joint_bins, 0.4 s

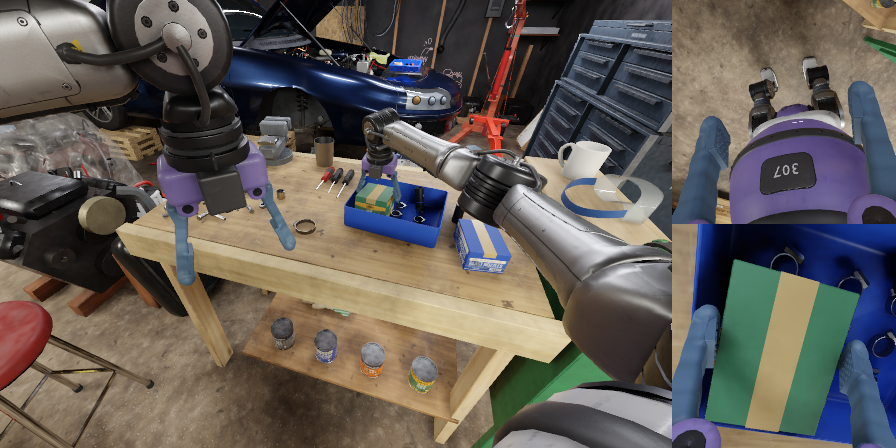R joints 77 36 -66 42 -119 86 -125, 668 -475 76, 12 -16 -98, -78 -62 0, 100. L joints 109 5 -84 94 -70 96 -89, 373 -50 270, 0 0 -100, 0 -100 0, 100. Torso joints 287. Camera 116 -41 490, 70 -37 -61, -47 -88 0

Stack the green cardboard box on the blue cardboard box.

128 127 128 127 128 128 127 230 128 128 128 128 128 128 128 255 128
